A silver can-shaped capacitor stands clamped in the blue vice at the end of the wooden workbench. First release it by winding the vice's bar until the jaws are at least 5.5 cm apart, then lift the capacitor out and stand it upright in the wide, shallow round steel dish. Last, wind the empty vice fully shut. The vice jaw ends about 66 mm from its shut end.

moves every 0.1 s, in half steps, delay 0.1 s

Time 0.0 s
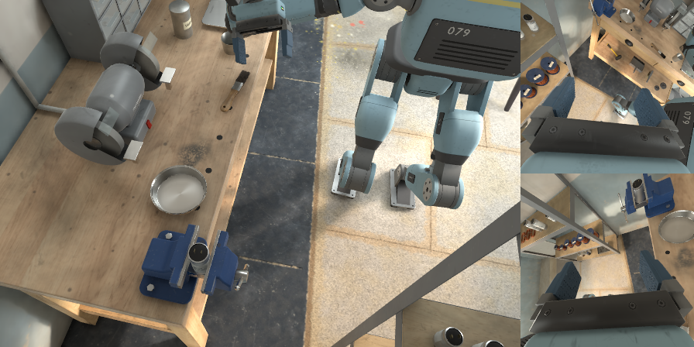C559 R505653410509560420407534516094e490705507 L651640372420559489477488597094e760682368

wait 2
R503500495498498499500
R507500488495494497500
R509498480491490495500
R513498473490486494500
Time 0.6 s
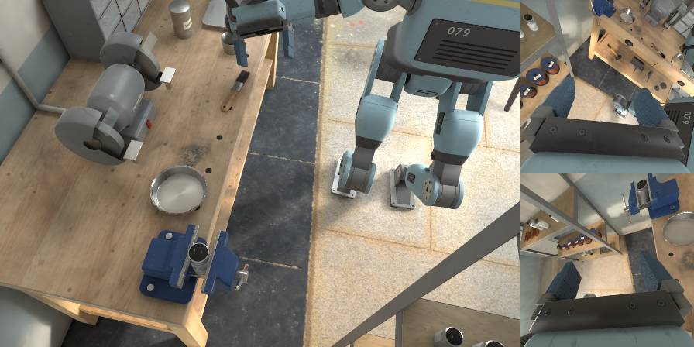C559 R507653408513556419407537510094e490706506 L651640372420559489477488597094e760682368

R519498467486484492500
R523494460483482490500e502510485
R524492454479478488500e503508483
R526488450475478483500e506516478
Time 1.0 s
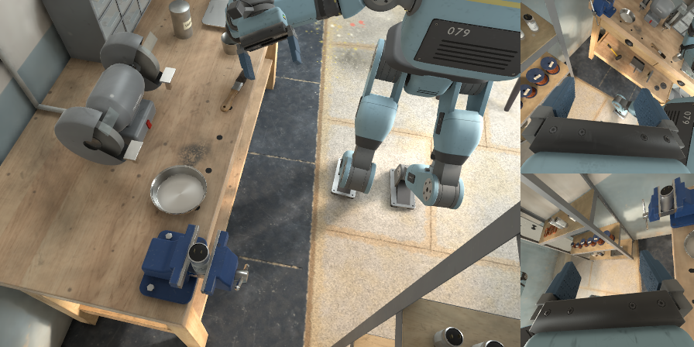C559 R511652399529544415410544492094e490707503 L651640372420559489477488597094e760682368

R529486445472478481500e507518472
R528482440468480479500e506516469
R527478437466482478500e507518465
R524476435464484475500e509518461
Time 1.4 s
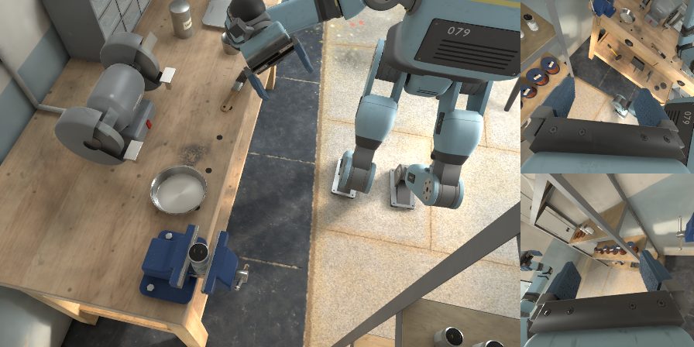C559 R518648386548518414421552467094e492711496 L651640372420559489477488597094e760682368

R519474430461488471500e510518459
R514476427463494467500e510516455
R509478424464500466500e511514453
R501482418467508465500e512512447
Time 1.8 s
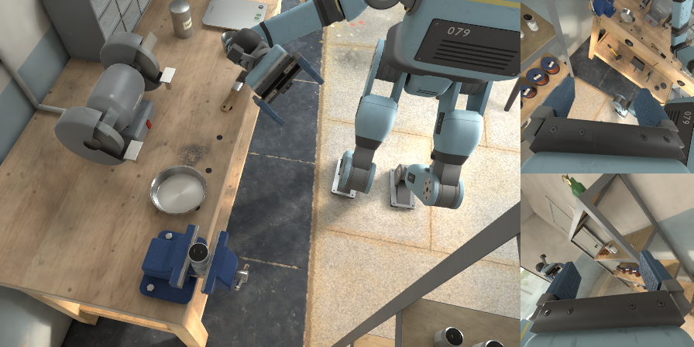C559 R522642370553482417437558448094e494714486 L651640372420559489477488597094e760682368

R494490414471514462500e512510447
R487502410475520463500e512506447
R483516405484526463500e511500444
R482530402492530465500e513498441
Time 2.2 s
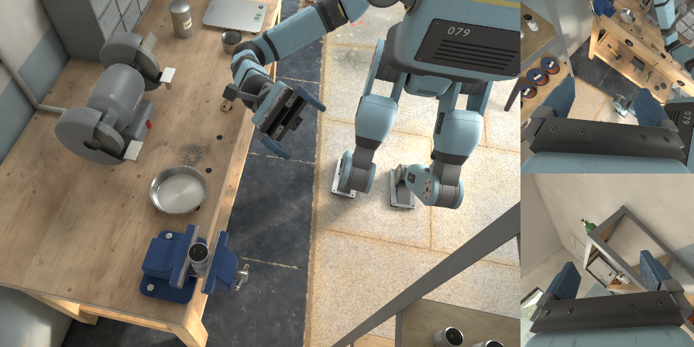C559 R520642349532455416447565445094e497715473 L651640372420559489477488597094e760682368

R482544399499536469500e513494441
R483560400507542472500e513490441
R486576404517544475500e513486441
R489588411525544480500e512480442
